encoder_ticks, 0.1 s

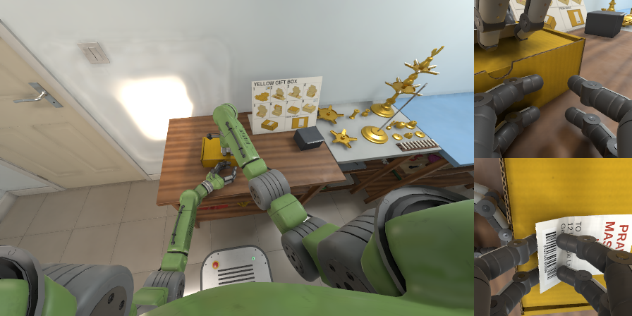R joints -19 14 55 36 40 -124 65, 601 -36 875, 12 -1 -99, 99 -7 12, 12, tips 18 -17 145, 18 11 145, -18 11 145, -18 -13 145. L joints -10 -19 25 76 95 -46 12, 531 -40 815, 63 -75 -19, -77 -64 0, 23, tips 18 21 147, 18 -17 146, -18 -21 147, -18 21 147. Torso joints 679. Base. Head -8 55. Camera 106 -9 1514, 57 -8 -82, -14 -99 0
1837,2210,2679,2461,2506,641,2790,12,18,-17,145,18,11,145,-18,11,145,-18,-13,145,1939,1829,2332,2914,3131,1520,2182,23,18,21,147,18,-17,146,-18,-21,147,-18,21,147,679,0,0,2048,1956,2673

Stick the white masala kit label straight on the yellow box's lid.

1829,2173,2690,2535,2491,637,2795,17,18,-20,146,18,13,146,-18,13,145,-18,-16,146,1940,1830,2341,2903,3133,1516,2183,28,18,21,147,18,-23,147,-18,-21,146,-18,20,147,679,0,0,2048,1956,2673
